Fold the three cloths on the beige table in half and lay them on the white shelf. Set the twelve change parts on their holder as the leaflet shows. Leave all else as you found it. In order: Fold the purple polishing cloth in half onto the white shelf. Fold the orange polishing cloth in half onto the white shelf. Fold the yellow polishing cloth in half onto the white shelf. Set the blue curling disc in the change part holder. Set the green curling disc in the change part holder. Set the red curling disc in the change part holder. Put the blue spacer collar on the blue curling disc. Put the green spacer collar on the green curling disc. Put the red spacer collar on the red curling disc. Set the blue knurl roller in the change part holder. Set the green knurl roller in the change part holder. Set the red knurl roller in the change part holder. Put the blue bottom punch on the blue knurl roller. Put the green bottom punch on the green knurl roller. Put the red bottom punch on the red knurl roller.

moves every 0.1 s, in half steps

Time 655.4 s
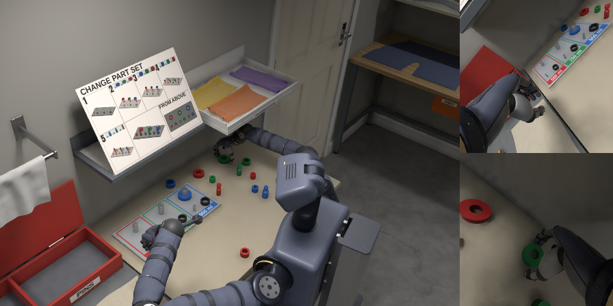C538 R509851692500600500424500565064t516507625i524586625m506586626r490540566l479539559e590796627 L458808514500600500558500419021t516471624i521435625m504436625r487435622l473433609e462754413

Ri500495500m500495500
Rt499504500i500495500m500495500
Rt499504500i500495500m500495500
Rt500504500i500495500m500495500
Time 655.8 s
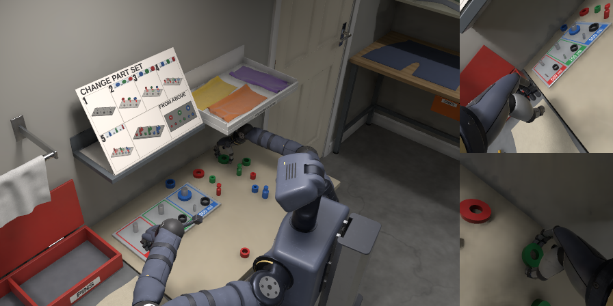C538 R509851692500600500424500565053t515511625i524580625m506580626r490540566l479539559e590796627 L458808514500600500558500419021t516471624i521435625m504436625r487435622l473433609e462754413

Rt500504500i500495500m500494500
Rt500499500i500500499m500494500
Rt500507500i500497500m500497499r500500499l500500499
Rt501516498i499493499m500494498r500500497l500500498
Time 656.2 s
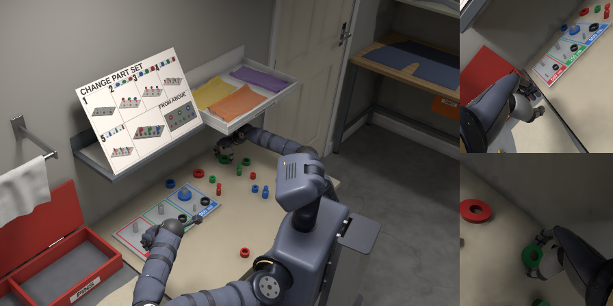C538 R509851692500600500424500565050t515512625i524577625m506577626r490540565l479539559e590796627 L458808514500600500558500419021t516471624i521435625m504436625r487435622l473433609e462754413

Rt502524496i499490499m500491497l501500497
Rr500500497
Rt501523496i499488498m500488497r500500497l501501497
R500490500r500500497
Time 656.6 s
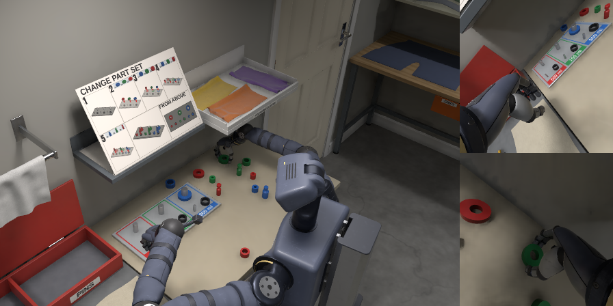C538 R509851692500600500424500565048t515514624i524577625m506577626r490540561l479540555e590796627 L458808514500600500558500419021t516471624i521435625m504436625r487435622l473433609e462754413

R500474500r500500497l500500498
R500458500r500500497l500500498
R501452498
R496446492
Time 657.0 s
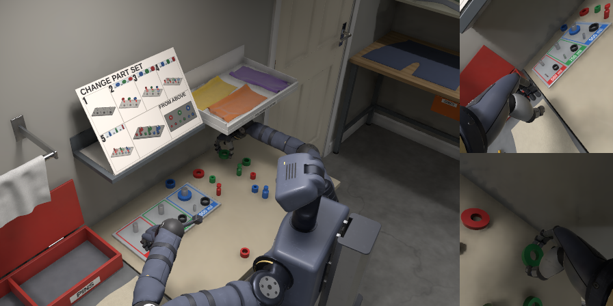C538 R509842691500600500424500565048t515514624i524577625m506577626r490540558l479540553e591793628 L458808514500600500558500419021t516471624i521435625m504436625r487435622l473433609e462754413

R486438479500498500500r500501498l500501498
R473448460500494500500
R459470442500492500500
R452490431500492500500r499501499l500501499
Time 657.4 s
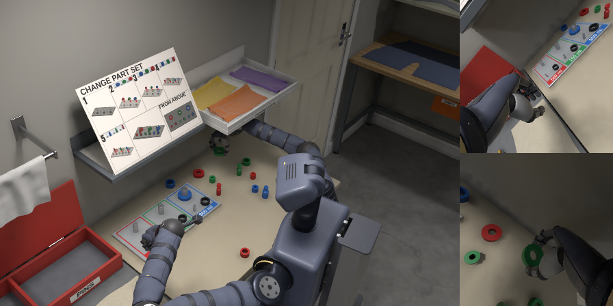C538 R502833681500600500421500561048t515514624i524577625m506577626r491541557l479541551e592791628 L458808514500600500558500419021t516471624i521435625m504436625r487435622l473433609e462754413

R450498427500492500500
R450500427497492500500e484500501
R450500427497492500500r500502500
R450498427500492500500
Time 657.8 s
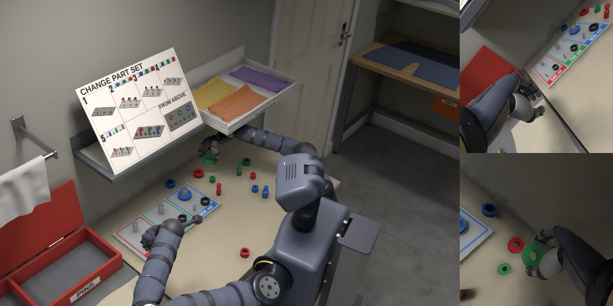C538 R491833665500600500418500557048t515514624i524577625m506577626r490542556l478542551e588792628 L458808514500600500558500419021t516471624i521435625m504436625r487435622l473433609e462754413

R450500427500492500500
R450498427500492500500
R450498427500492500500
R450500427500492500500
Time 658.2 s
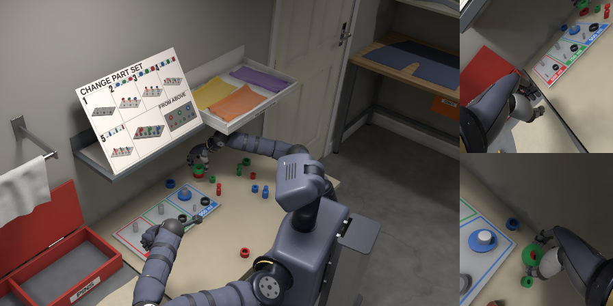C538 R480833649500600500414500552048t515514624i524577625m506577626r490543556l478541551e581794628 L458808514500600500558500419021t516471624i521435625m504436625r487435622l473433609e462754413

R450500427500492500500
R450498427500492500500
R450498427499492502500e454502491
R450500427500492500500
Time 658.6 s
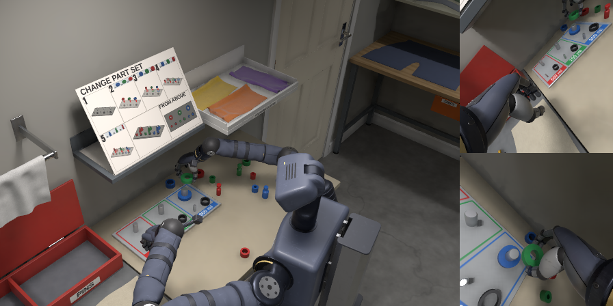C538 R470833635500600500412500547048t515514624i524577625m506577626r490543556l478541551e572796626 L458808514500600500558500419021t516471624i521435625m504436625r487435622l473433609e462754413

R451500428500492500500
R450498427500492500500
R450500427500492500500
R450500427500492500500
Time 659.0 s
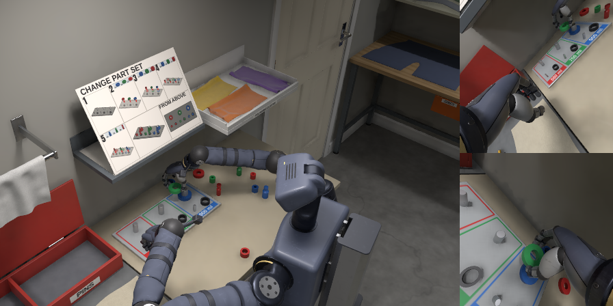C538 R457833617500600500409500541048t515514624i524577625m506577626r490543556l478541551e560798621 L458808514500600500558500419021t516471624i521435625m504436625r487435622l473433609e462754413

R451500428500492500500
R451500428500492500500
R451504428499492502500e446498472
R462508444499494502500
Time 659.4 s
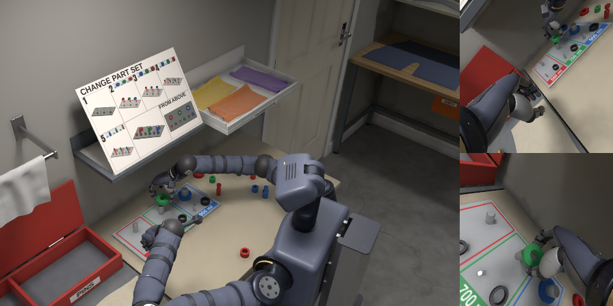C538 R447834601500600500406500535048t515514624i524577625m506577626r490543556l478541551e548799615 L458808514500600500558500419021t516471624i521435625m504436625r487435622l473433609e462754413

R482512474
R496512495
R503508502
R502504501
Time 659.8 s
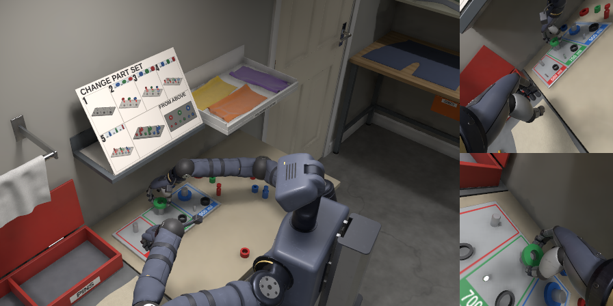C538 R446836600500600499406500535048t515514624i524577625m506577626r490543556l478541551e546800614 L458807514500600500558500419021t516471624i521435625m504436625r487435622l473433609e462754413

hold
hold
hold
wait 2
R503500500
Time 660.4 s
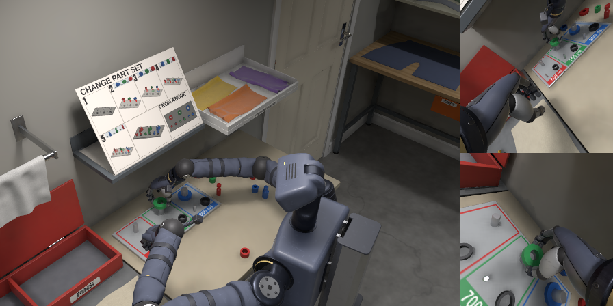C538 R445836600500600499406500535048t515514624i524577625m506577626r490543556l478541551e546800614 L458808514500600500558500419021t516471624i521435625m504436625r487435622l473433609e462754413

R504502498t503523496i498488498
R503504500
R502506501
R502506501
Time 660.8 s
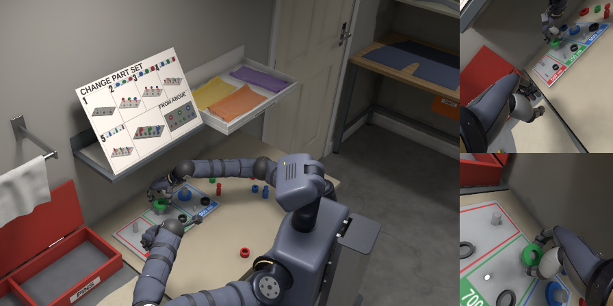C538 R446837600500600499406500535048t516514625i524577625m506577626r490543556l478541551e546800614 L458808514500600500558500419021t516471624i521435625m504436625r487435622l473433609e462754413

R500506500
R500506500
R501508498t500523496
R500514500
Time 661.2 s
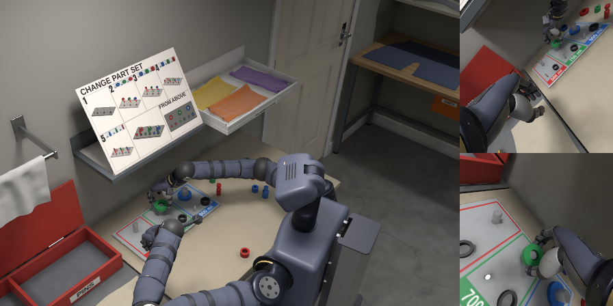C538 R446839600500600499406500535048t516514625i524577625m506577626r490543556l478541551e546801614 L458808514500600500558500419021t516471624i521435625m504436625r487435622l473433609e462754413

R500520500
R500524500
R500524500
R501524498
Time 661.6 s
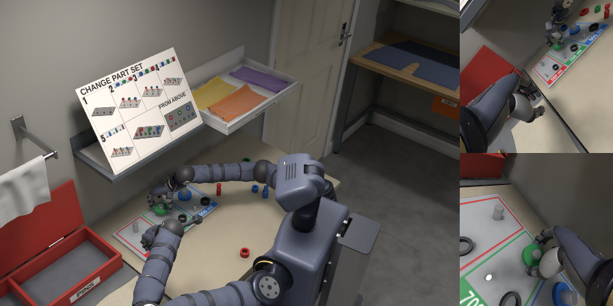C538 R446844600500600499406500535048t515514625i524577625m506577626r490543556l478541551e547803613 L458808514500600500558500419021t516471624i521435625m504436625r487435622l473433609e462754413

R501522498
R500516500
R500510500
R500506500
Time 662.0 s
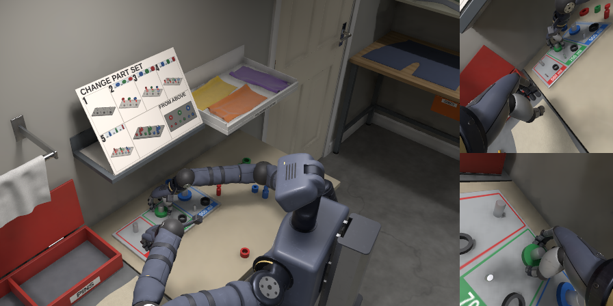C538 R446848600500600499406500535048t515514625i524577625m506577625r490543556l478541551e547805612 L458808514500600500558500419021t516471624i521435625m504436625r487435622l473433609e462754413

R500504500
hold
R500504500
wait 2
R500502500501500498500t500512499i500494499m500494499
R500500500t500499500i500499500m500499500
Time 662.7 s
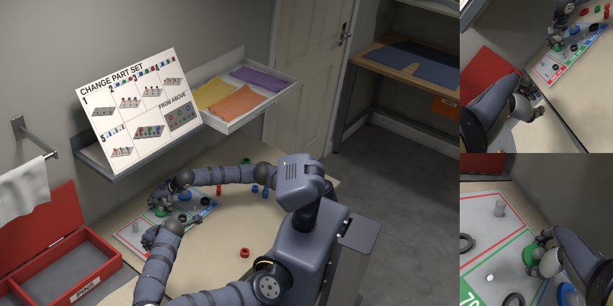C538 R446848600500600500406500535048t515514625i524577625m506577626r490543556l478541551e547805612 L458808514500600500558500419021t516471624i521435625m504436625r487435622l473433609e462754413

Rt500498500i500501500m500501500
Rt500498500i500503500m500503500
Rt500497500i500504500m500504500
Rt500493500i500508500m500509500r500499502l500499501
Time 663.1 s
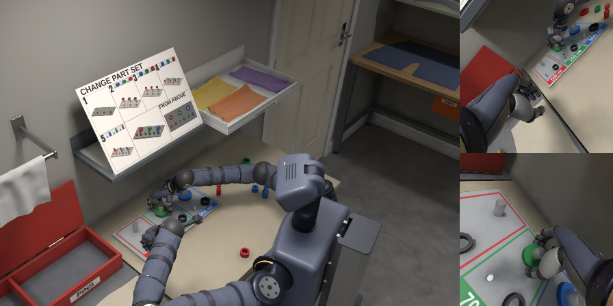C538 R446848600500600500406500535056t515509625i524581625m506581626r490543556l478541551e547805612 L458808514500600500558500419021t516471624i521435625m504436625r487435622l473433609e462754413

Rt500493500i500510500m500511500r500500504l500498505
Rm500511499r500499504l500499504
Rt500499500m500507499l500499503
Rm500502500r500497504l501499504
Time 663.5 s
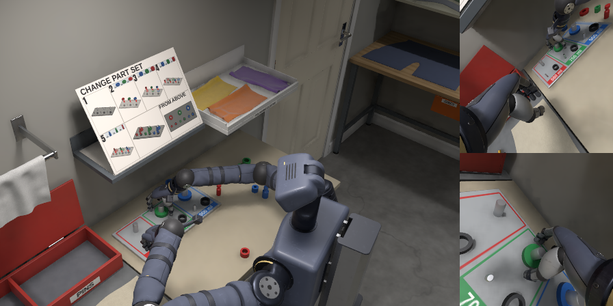C538 R446848600500600500406500535072t515504625i524589625m506593625r490542561l478539555e547805612 L458808514500600500558500419021t516471624i521435625m504436625r487435622l473433609e462754413

R500496500m500498500r500498505l501499504
R500480500m500497500r500498503
R500464500r500500502
R503454500l500500501
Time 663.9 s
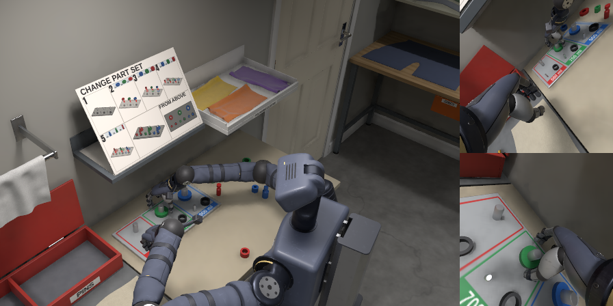C538 R446843600500600500406500535071t515504625i524589625m506590625r490540565l479539559e547804613 L458808514500600500558500419021t516471624i521435625m504436625r487435622l473433609e462754413

R504448505
R516450529500508500500
R529460554500516500500e526476525
R540476573500520500500e538480529
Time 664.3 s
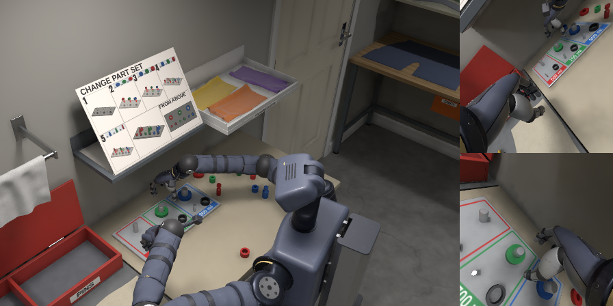C538 R450833608500600500409500542071t515504625i524589625m506590625r490540566l479539559e549799616 L458808514500600500558500419021t516471624i521435625m504436625r487435622l473433609e462754413

R544492581500522500500
R545500584500522500500
R545502584500522500500
R546502585500522500500
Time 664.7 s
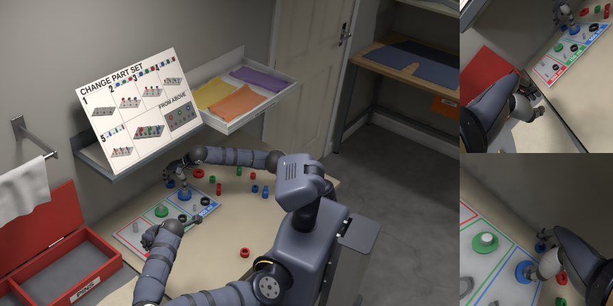C538 R460833626500600500418500557071t515504625i524589625m506590625r490540566l479539559e559798621 L458808514500600500558500419021t516471624i521435625m504436625r487435622l473433609e462754413

R546500585500522500500
R545500584500522500500e538486516
R546500582500522500500
R546500582500522500500
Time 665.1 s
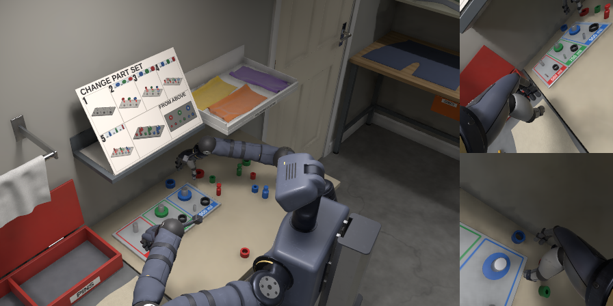C538 R471833645500600500429500570071t515504625i524589625m506590625r490540566l479539559e568796625 L458808514500600500558500419021t516471624i521435625m504436625r487435622l473433609e462754413

R546504582501522498500
R545510584501522498500
R541522576500522500500
R529548552500516500500
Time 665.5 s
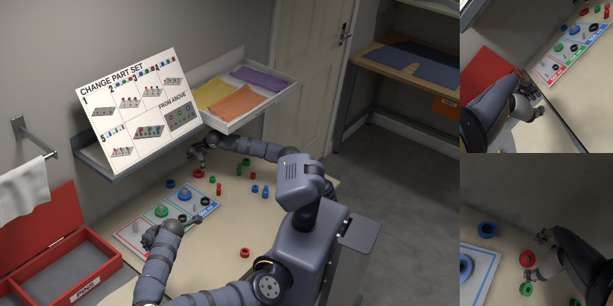C538 R480837662500600500441500581071t515504625i524589625m506590625r490540566l479539559e573796626 L458808514500600500558500419021t516471624i521435625m504436625r487435622l473433609e462754413

R515570526500508500500
R506562509
R500536503
R500520500
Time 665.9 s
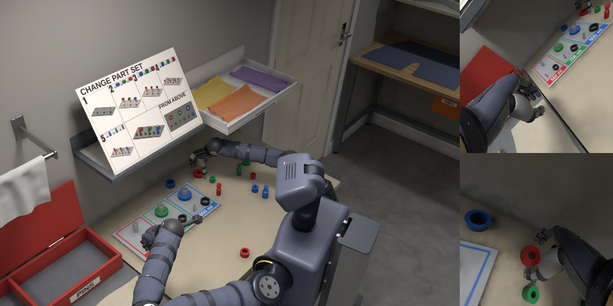C538 R481848664500600499443501582071t515504625i524589625m506590625r490540566l479539559e574800625 L458808514500600500558500419021t516471624i521435625m504436625r487435622l473433609e462754413

R501516498
R500512500
R500510500
hold
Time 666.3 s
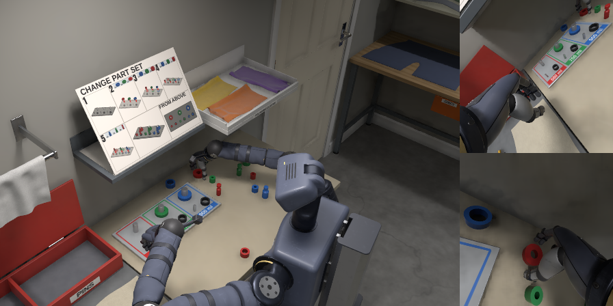C538 R481851664500600499443500582071t515504625i524589625m506590625r490540566l479539559e574801625 L458808514500600500558500419021t516471624i521435625m504436625r487435622l473433609e462754413

hold
hold
Rt500503500i500495500m500496500
R500500500500502500500t500504500m500495500
Ri500495500m500495500
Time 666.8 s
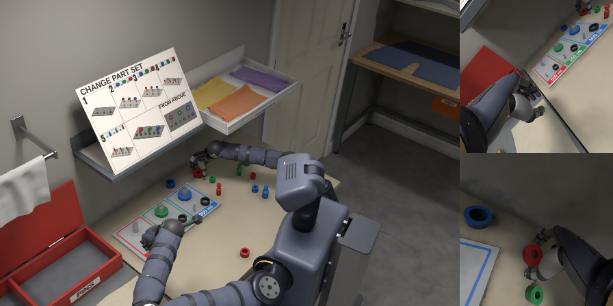C538 R481851664500600500443500582064t515507625i524585625m506586625r490540566l479539559e574801624 L458808514500600500558500419021t516471624i521435625m504436625r487435622l473433609e462754413

Rt500503500i500495500m500495500
Rt500504500i500495500m500495500
Ri500495500m500495500
Rt500504500i500495500m500495500
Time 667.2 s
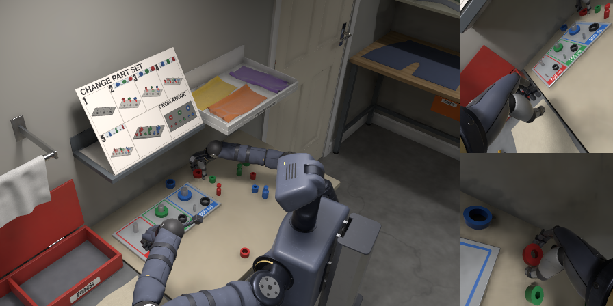C538 R481851664500600500443500582054t515511625i524580625m506580625r490540566l479539559e574801624 L458808514500600500558500419021t516471624i521435625m504436625r487435622l473433609e462754413

Rt500504500i500495500m500495500
Rt500504500i500501500m500495500
Rt500504500m500495500
Rt500500499i500499500m501500500
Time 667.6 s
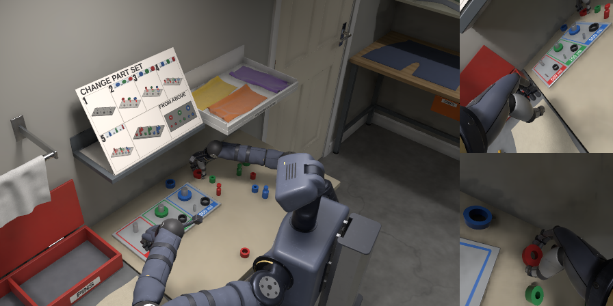C538 R481851664500600500443500582048t515514625i524579625m506576625r490540566l479539559e574801624 L458808514500600500558500419021t516471624i521435625m504436625r487435622l473433609e462754413

Rt501512498i499492499m500495498r500500499l500501499
Rt501524496i499486498m500490497r500500497l501500497
Rt502531493i498484497m499485496l501501497
Rr500500497
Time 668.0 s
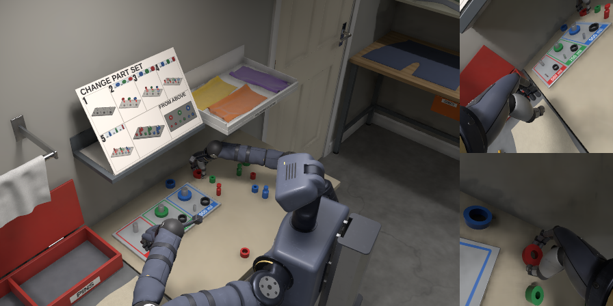C538 R481851664500600500443500582044t515517624i524575625m506575625r490540563l479540557e574801624 L458808514500600500558500419021t516471624i521435625m504436625r487435622l473433609e462754413

R500496500t503531491i498482496m499483495r500500497l501500498
R500482500l500500498
R500464500m500484495r500500497l500500498e502480507
R500452500
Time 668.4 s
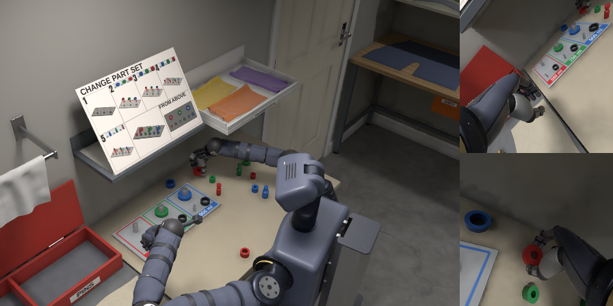C538 R481846664500600500443500582043t515517624i524575625m506574625r490540560l479540554e574799625 L458808514500600500558500419021t516471624i521435625m504436625r487435622l473433609e462754413

R498448496500498500500t503532492r500501497l500501498
R489442482500494500500
R478440466500490500500
R464458445500482500500r499501499l500501498
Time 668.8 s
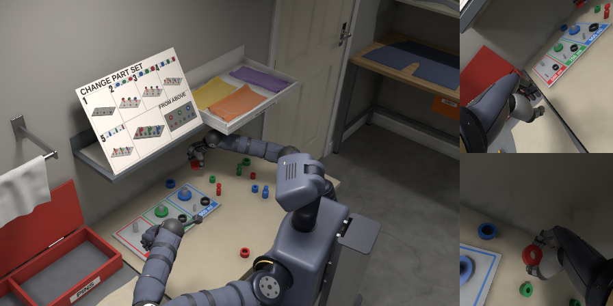C538 R478834659500600500439500579043t515516624i524575625m506574625r490541557l479541552e573795626 L458808514500600500558500419021t516471624i521435625m504436625r487435622l473433609e462754413

R456484429500478500500
R452498421500476500500
R450500423500476500500r500502499e467502490
R450500423500476500500e463500490
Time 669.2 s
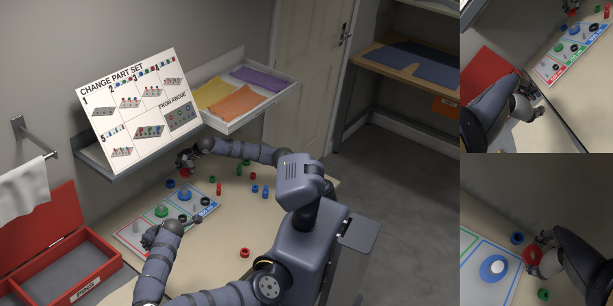C538 R467833642500600500425500566043t515516624i524575625m506574625r490542556l478542551e567796624 L458807514500600500558500419021t516471624i521435625m504436625r487435622l473433609e462754413

R452498421500478500500
R452498421500478500500
R450498423500476500500
R450500423498476499500
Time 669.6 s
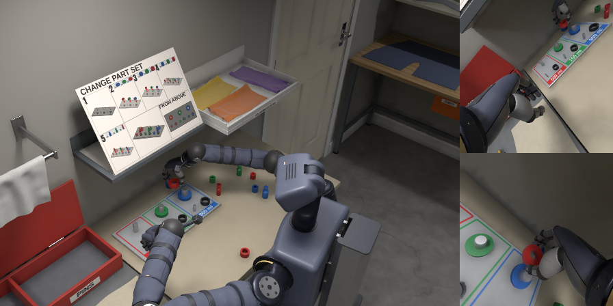C538 R456833625500600500415500552043t515516624i524575625m506574625r490543556l478542551e558797621 L458808514500600500558500419021t516471624i521435625m504436625r487435622l473433609e462754413

R452500424500478500500
R452500424499478502500e457500478
R452500421499478502500e454498475
R450498423500478500500e452498471
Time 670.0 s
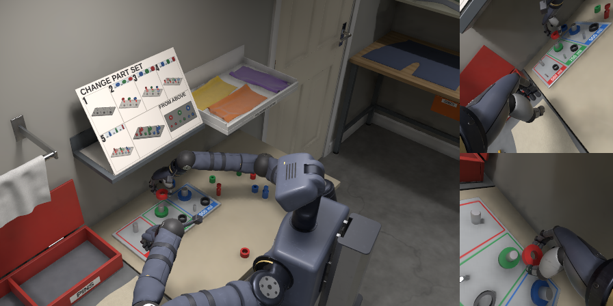C538 R445833607500600500407500537043t515516624i524575625m506574625r490543556l478542551e547798615 L458808514500600500558500419021t516471624i521435625m504436625r487435622l473433609e462754413

R450498423500478500500e451498468
R450498423499478502500
R452500421499478502500
R453498422500478500500
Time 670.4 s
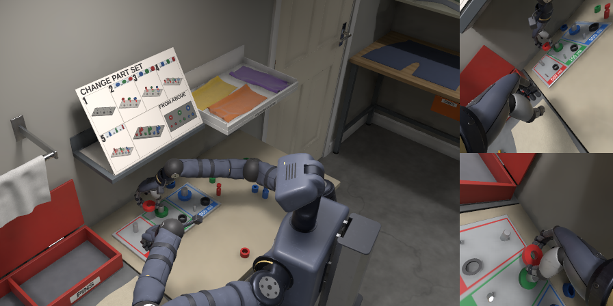C538 R434833590500600499402500521043t515516624i524575625m506574625r490543556l478542551e536797608 L458808514500600500558500419021t516471624i521435625m504436625r487435622l473433609e462754413

R452498424502478501500
R450504423502478501500
R456508429500478500500
R474510455
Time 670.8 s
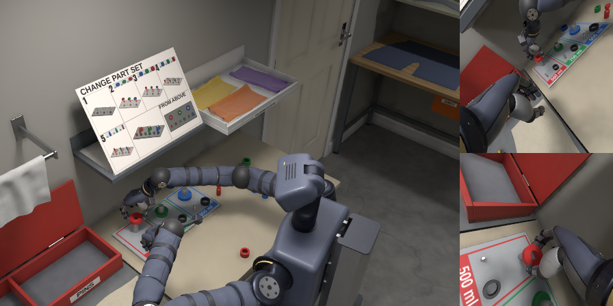C538 R424834574501600500400501504043t515516624i524575625m506574625r490543556l478542551e526797597 L457808514500600500558500419021t516471624i521435625m504436625r487435622l473433609e462754413

R492510487499496502500
R502510501
R502508504
R500504500
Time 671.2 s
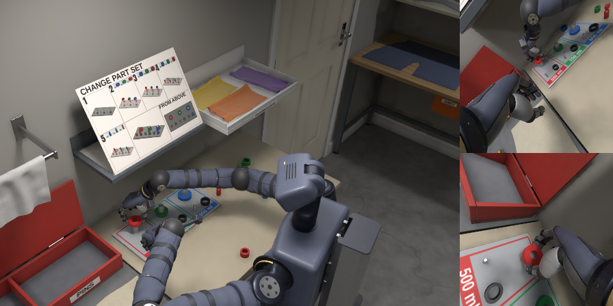C538 R424836574500600500400500504043t515516624i524575625m506574625r490543556l478542551e525798595 L458808514500600500558500419021t516471624i521435625m504436625r487435622l473433609e462754413

hold
hold
hold
hold
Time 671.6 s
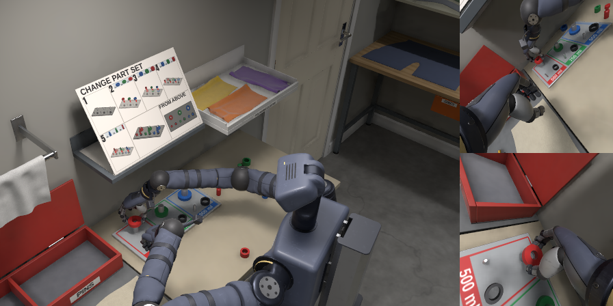C538 R424836574500600500400500504043t515516624i524575625m506574625r490543556l478542551e525798595 L458808514500600500558500419021t516471624i521435625m504436625r487435622l473433609e462754413

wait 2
R502502501
R502504501
R502504501
R500506500
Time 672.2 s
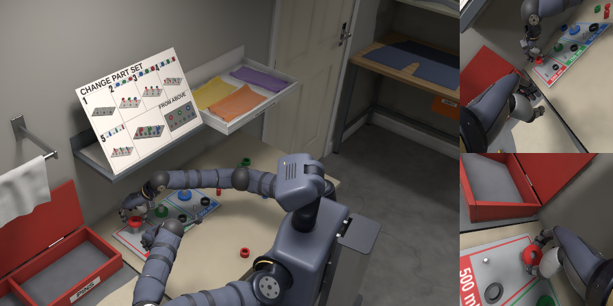C538 R424837574500600500400500504043t515516624i524575625m506574625r490543556l478542551e525798595 L458808514500600500558500419021t516471624i521435625m504436625r487435622l473433609e462754413

R500506500
R500508500
R500508500
R500514500e500500500
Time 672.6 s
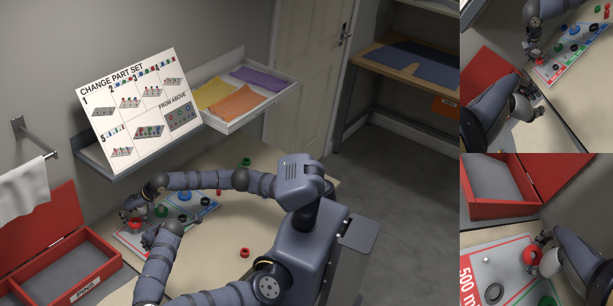C538 R424839574500600500400500504043t515516624i524575625m506574625r490543556l478542551e525799595 L458808514500600500558500419021t516471624i521435625m504436625r487435622l473433609e462754413

R500520500
R500522500
R501524498
R501524498
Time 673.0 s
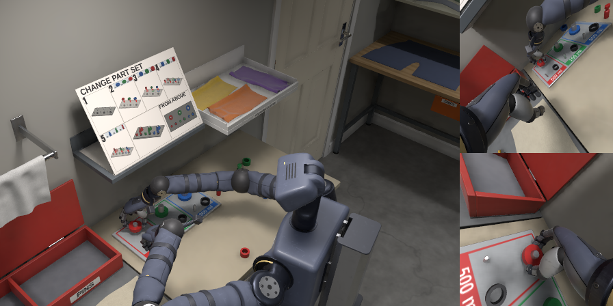C538 R424844574500600500400500504043t515516624i524575625m506574625r490543556l478542551e526801594 L458808514500600500558500419021t516471624i521435625m504436625r487435622l473433609e462754413

R500524500
R500516500
R502510501
R502506501
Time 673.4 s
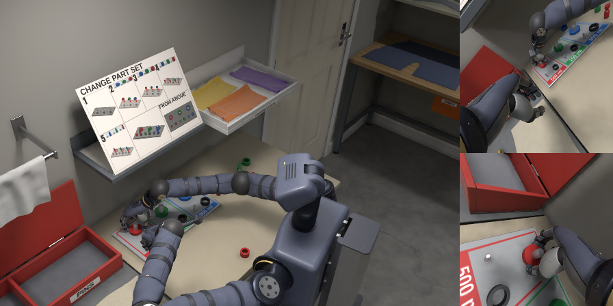C538 R424848574500600500400500504043t515516624i524575625m506574625r490543556l478542551e526803594 L458808514500600500558500419021t516471624i521435625m504436625r487435622l473433609e462754413

R500504500
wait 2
R500502500t501517497i499492499m500492498
R500500500t500501500i500500501m500499500
Rt500499500i500502500m500501500
Rt500498500i500502500m500503500
Rt500497500i500503500m500504500
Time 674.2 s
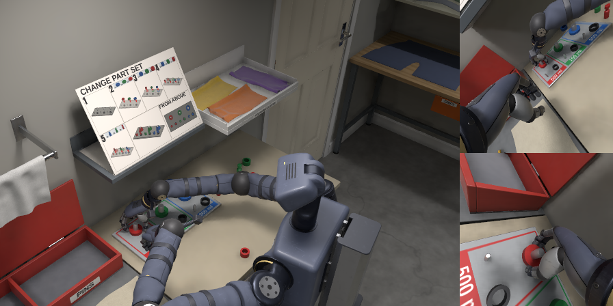C538 R424848574500600500400500504049t515513624i524577625m506577625r490543556l478542551e526803594 L458808514500600500558500419021t516471624i521435625m504436625r487435622l473433609e462754413

Rt500493500i500507500m500508500r500499502l500499501
Ri500507500m500508500r500500504l501497503
Rt500496500r500499504l501498505
Rt500499500r500497504
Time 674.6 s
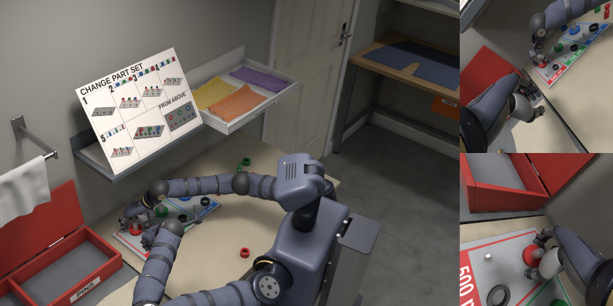C538 R424848574500600500400500504063t515507624i524584626m506585625r490542560l479539555e526803594 L458808514500600500558500419021t516471624i521435625m504436625r487435622l473433609e462754413

Rt500501500i500501500r500498504l500500502
R500496500r500499505l500500502
R500480500r500501503
R500462500r500500502l500500502
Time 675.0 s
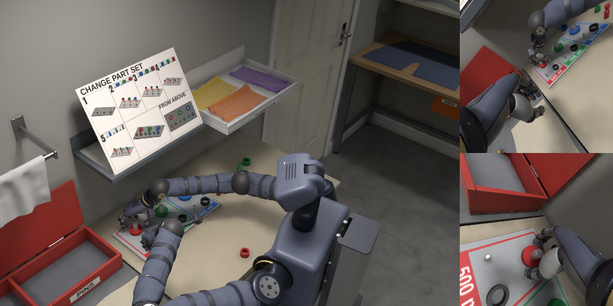C538 R424845574500600499400500504062t515508624i524585626m506585625r490541565l478539557e526802594 L458808514500600500558500419021t516471624i521435625m504436625r487435622l473433609e462754413

R502450501r500500501
R504446505500502500500l501500502
R513452520500514500500
R522462537500526500500
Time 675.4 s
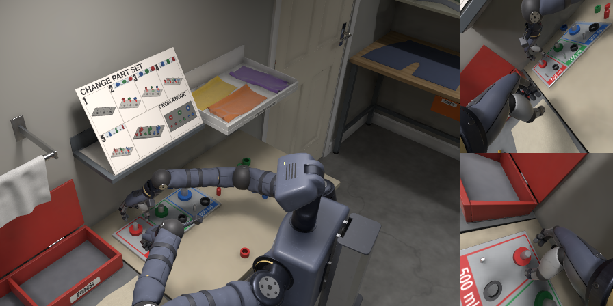C538 R426834577500600500401500511062t515508624i524585626m506585625r490540566l479539559e526798597 L458808514500600500558500419021t516471624i521435625m504436625r487435622l473433609e462754413

R528478546500532500500e520488530
R527492548500534500500
R524500545501534498500
R522502541501536498500
